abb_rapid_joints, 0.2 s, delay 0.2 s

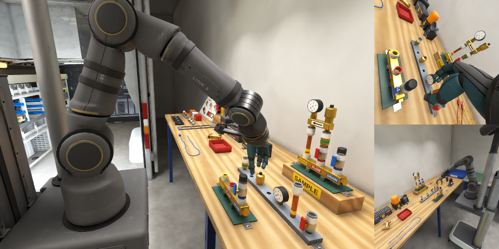R joints -7 12 -16 117 54 32 -84, 491 16 180, 2 -3 -100, 84 55 0, 40, tips 13 12 104, 20 65 105, 5 65 106. Torso joints 587. Base. Camera 195 -430 447, 19 94 -27, 98 -20 -1
MoveAbsJ [-7.4,12.1,-16.3,117.3,54.0,31.6,-84.2], vmax, fine, tool0;
g_MoveTo 40.1;
Set_thumb [13.2,12.4,104.4];
Set_index [19.6,65.1,105.0];
Set_middle [4.9,65.1,105.6];
Set_torso [586.8];
Set_base [0.0,0.0,0.0];

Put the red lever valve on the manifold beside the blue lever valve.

MoveAbsJ [1.3,34.8,-19.7,87.2,57.0,51.6,-91.8], vmax, fine, tool0;
g_MoveTo 39.9;
Set_thumb [13.2,12.0,104.3];
Set_index [19.2,64.8,104.9];
Set_middle [4.5,65.3,105.5];
Set_torso [586.0];
